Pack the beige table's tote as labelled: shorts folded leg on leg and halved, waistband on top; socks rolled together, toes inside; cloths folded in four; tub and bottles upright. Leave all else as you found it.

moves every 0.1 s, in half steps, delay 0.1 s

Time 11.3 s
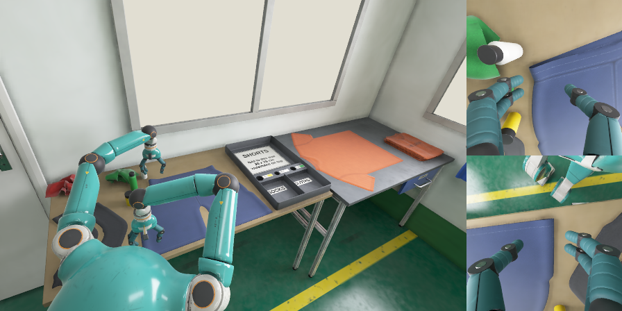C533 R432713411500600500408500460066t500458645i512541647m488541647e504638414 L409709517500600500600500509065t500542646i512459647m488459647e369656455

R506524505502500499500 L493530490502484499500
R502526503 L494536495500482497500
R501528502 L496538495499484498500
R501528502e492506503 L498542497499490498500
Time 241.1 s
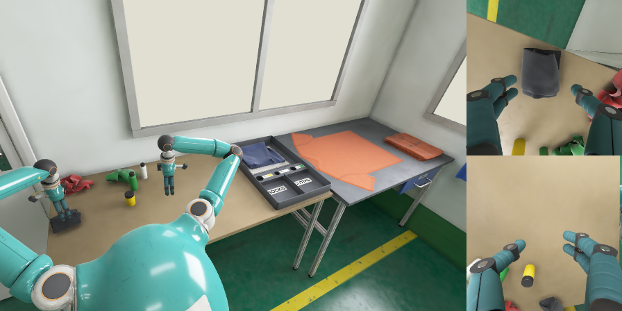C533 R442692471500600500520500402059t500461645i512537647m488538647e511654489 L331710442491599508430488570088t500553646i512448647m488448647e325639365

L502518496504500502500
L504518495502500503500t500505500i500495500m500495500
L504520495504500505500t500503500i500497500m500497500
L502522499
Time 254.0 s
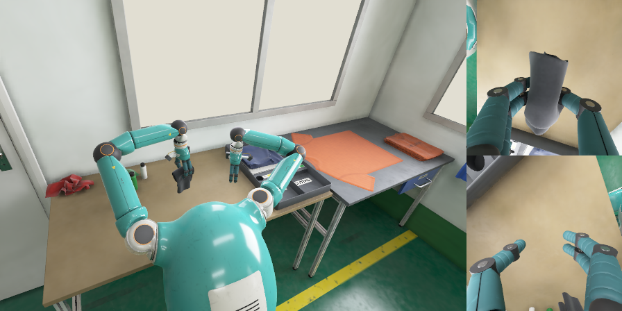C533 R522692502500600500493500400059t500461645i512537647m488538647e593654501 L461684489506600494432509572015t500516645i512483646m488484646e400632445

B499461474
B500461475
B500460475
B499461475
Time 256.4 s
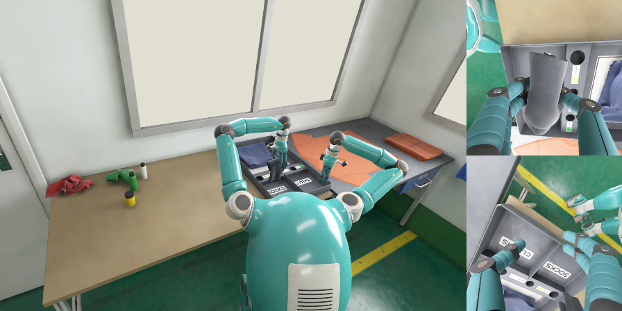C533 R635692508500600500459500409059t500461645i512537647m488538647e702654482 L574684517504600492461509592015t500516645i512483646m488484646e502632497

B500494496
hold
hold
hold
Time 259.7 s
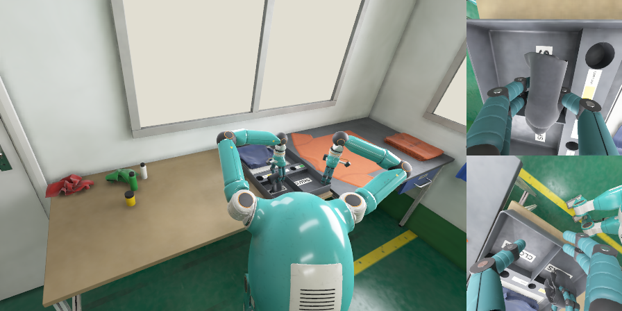C533 R637692508500600500458500409059t500461645i512537647m488538647e704654481 L578711520508598484454518587015t500516645i512483647m488484646e502647506

L512526479490500493500
L513524478487500492500
L513524478484500492500e503518508
L513524478483500490500e500520507
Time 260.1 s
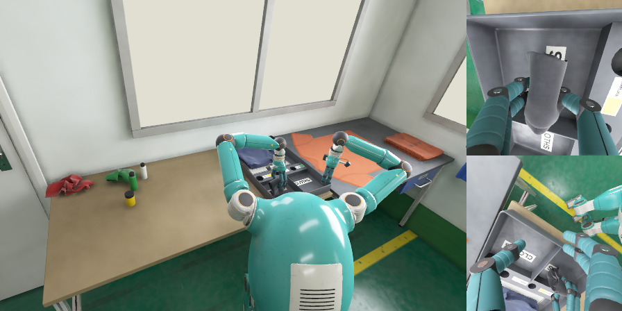C533 R637692508500600500458500409059t500461645i512537647m488538647e704655481 L580717515513596475455529585015t500516645i512483647m488484646e502652507

L512524479484500492500e493528508
L507520485488500494500
L504514492492500496500
hold
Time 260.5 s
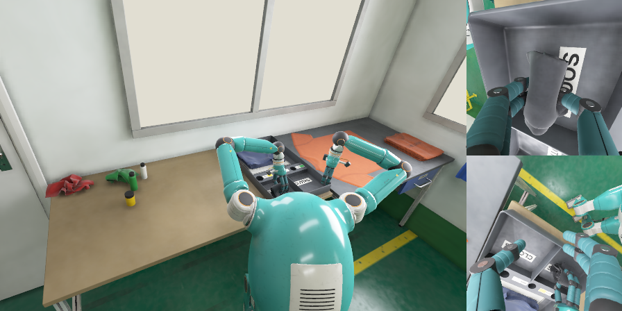C533 R637692508500600500458500409059t500461645i512537647m488538647e704654481 L582722511519592465457540581014t500515645i512483647m488483647e502657509

hold
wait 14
L500500500
hold
hold
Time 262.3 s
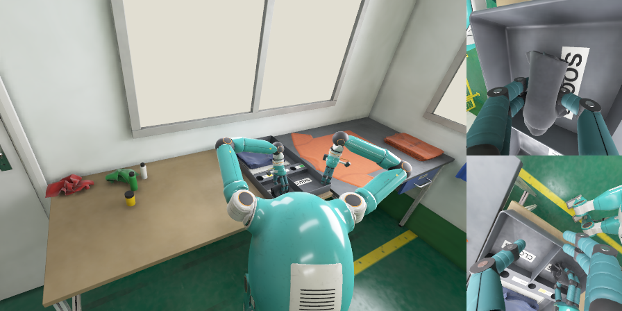C533 R637692508500600500458500409059t500461645i512537647m488538647e704654481 L583721511519591464457540581014t500515645i512483647m488483647e502657509

hold
L500500500
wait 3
L500504500503500500500
L500508500505500504500t500497499i500503499m500503499
L498506501505500504500t500503500i500499499m500499499
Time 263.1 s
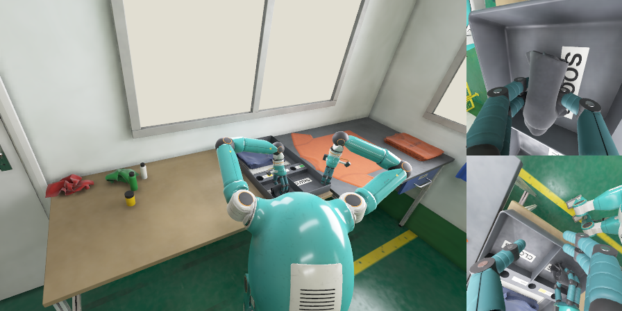C533 R637692508500600500458500409059t500461645i512537647m488538647e704654481 L583722511518593467456538582015t500514644i512482647m488483647e502656509

L499504498507500502500t500507501i500497500m500497500
L499504498508500504500t500511501i500494500m500494500
L498504501506500505500i500496500m500496500
L498504501505500504500t500513501i500493500m500492500
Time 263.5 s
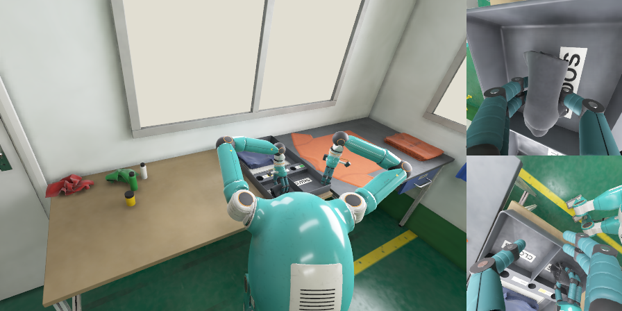C533 R637692508500600500458500409059t500461645i512537647m488538647e704654481 L582722511515594471455533583027t500521645i512477647m488477647e503654508

L498504501507500502500t500511501m500496500
L500504500508500504500t500513501i500494500m500495500
L500504500506500505500t500512501m500497500
L498504501505500504500t500513501i500496500m500496500
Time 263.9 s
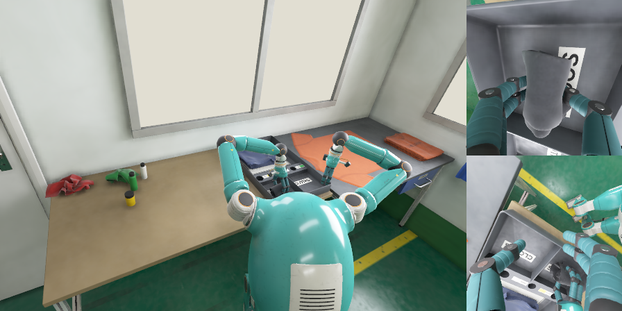C533 R637692508500600500458500409059t500461645i512537647m488538647e704654481 L582722511513596476455527585042t500531645i512471647m488472647e504652508

L498502501507500502500t500512501i500496500m500495500
L498502501507500502500t500512501i500496500m500495500
L498504501505500504500t500512500i500495500m500494500
L498504501506500505500t500510500i500496500
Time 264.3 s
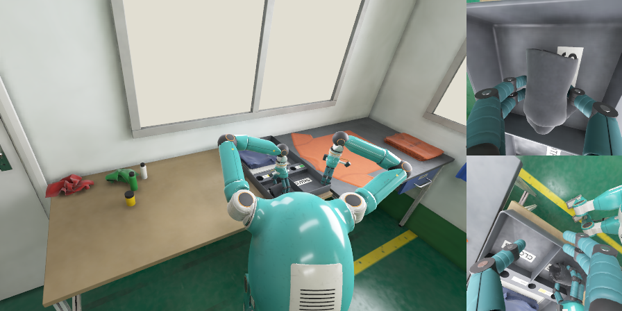C533 R637692508500600500458500409059t500461645i512537647m488538647e704654481 L582722511511598481454522586056t500540645i512467647m488467647e505650507

L500504500506500505500t500510500i500494500m500494500
L500502500505500504500t500507500
L499500498507500502500t500506500i500494500m500494500
L499500498507500502500t500502500
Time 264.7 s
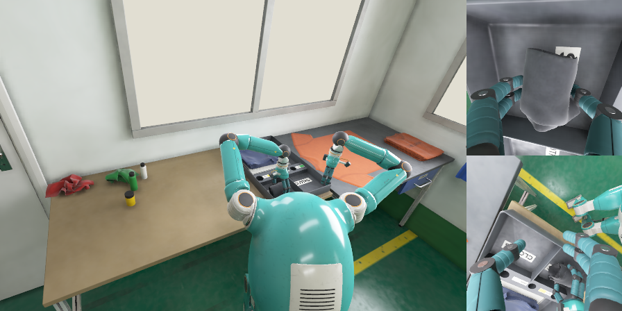C533 R637692508500600500458500409059t500461645i512537647m488538647e704654481 L582723511508599486454516587071t500550645i512461647m488461647e506648507

L500498500507500502500t500498500i500494500m500494500
L501500502506500505500t500496500
L500500500506500505500t500498500i500494500m500494500
L500498500507500502500
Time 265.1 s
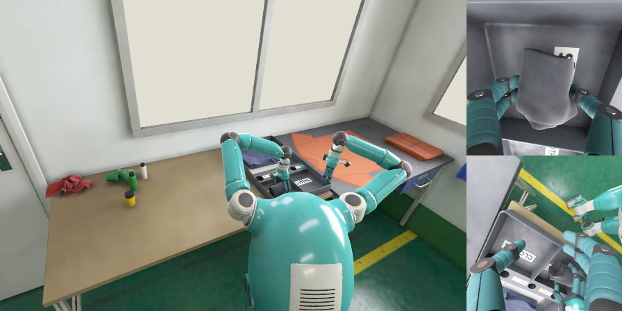C533 R637692508500600500458500409059t500461645i512537647m488538647e704654481 L582723512504599491453510588075t500548645i512456647m488456647e508646506

L500498500507500502500t500503500i500495500m500495500
L500500500508500504500i500496500m500496500
L500500500506500505500t500504500i500496500m500496500
L502494499505500504500
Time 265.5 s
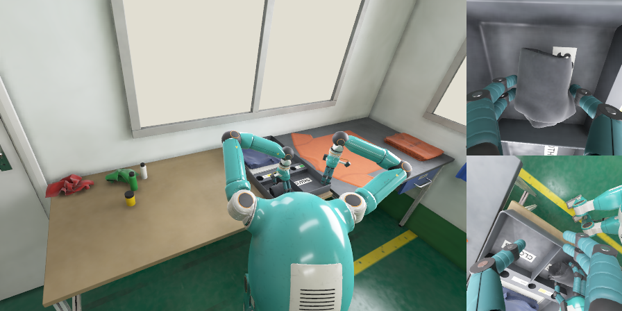C533 R637692508500600500458500409059t500461645i512537647m488538647e704654481 L582722512502600496453504588083t500551645i512451647m488451647e509644506

L502488499t500503500i500497500m500497500
L500486500503500500500
L498486501t500502500i500498500m500498500
L500486500501500502500
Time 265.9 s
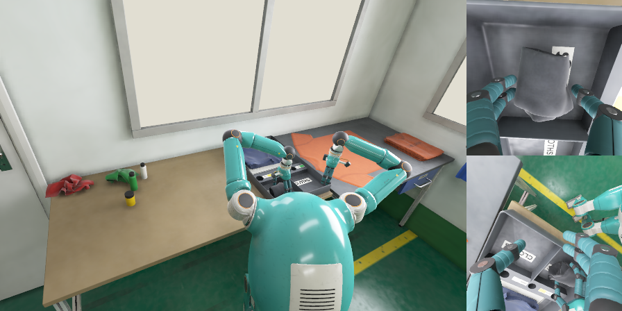C533 R637692508500600500458500409059t500461645i512537647m488538647e704654481 L582720512501600499453502588088t500553645i512448647m488448647e509642505

L500484500502500503500
L497468500
L493452498
L490446497
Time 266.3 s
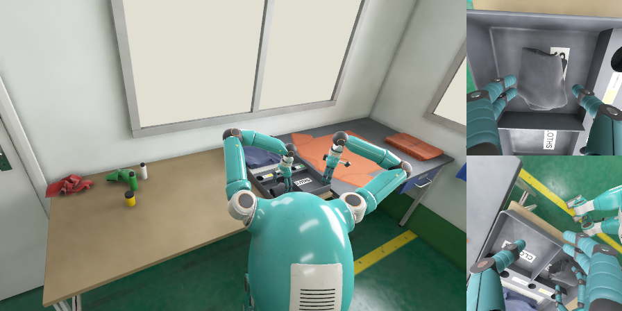C533 R637692508500600500458500409059t500461645i512537647m488538647e704654481 L581713512500600500453500588089t500554645i512448647m488448647e509639503

L492444499
L492444499e489472481
L492442499e489474481
L492444499500500500500e487494492
